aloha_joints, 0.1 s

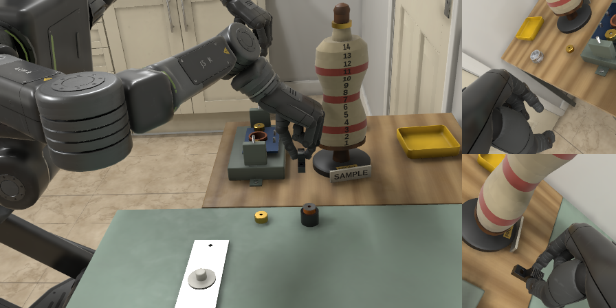R joints 99 41 -93 108 54 -74 74, 561 -142 82, 0 0 -100, 100 -3 0, 1, tips 15 35 124, 16 57 125, 7 45 63, -10 43 56, -22 42 51. L joints 136 70 -124 125 85 -50 26, 457 242 139, 0 0 -100, -86 51 0, 16, tips 15 -25 125, 15 -68 126, 7 -43 74, -10 -40 66, -21 -39 59. Torso joints 183. Base. Camera 560 -923 518, -14 87 -48, 99 10 -10
[2.376, 1.226, -2.160, 2.174, 1.483, -0.874, 0.446, 0.16, 0.015, -0.025, 0.125, 0.015, -0.068, 0.126, 0.007, -0.043, 0.074, -0.010, -0.040, 0.066, -0.021, -0.039, 0.059, 1.736, 0.721, -1.624, 1.882, 0.940, -1.300, 1.290, 0.02, 0.015, 0.035, 0.124, 0.016, 0.057, 0.125, 0.007, 0.045, 0.063, -0.010, 0.043, 0.056, -0.022, 0.042, 0.051, 0.183, 0.000, 0.000, 0.000]

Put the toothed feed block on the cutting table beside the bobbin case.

[2.377, 1.226, -2.160, 2.174, 1.483, -0.875, 0.446, 0.16, 0.015, -0.025, 0.125, 0.015, -0.068, 0.126, 0.007, -0.043, 0.073, -0.010, -0.040, 0.066, -0.022, -0.039, 0.059, 1.710, 0.767, -1.637, 1.742, 0.954, -1.172, 1.148, 0.00, 0.017, 0.051, 0.118, 0.019, 0.039, 0.119, 0.007, 0.045, 0.063, -0.010, 0.044, 0.056, -0.021, 0.041, 0.051, 0.183, 0.000, 0.000, 0.000]
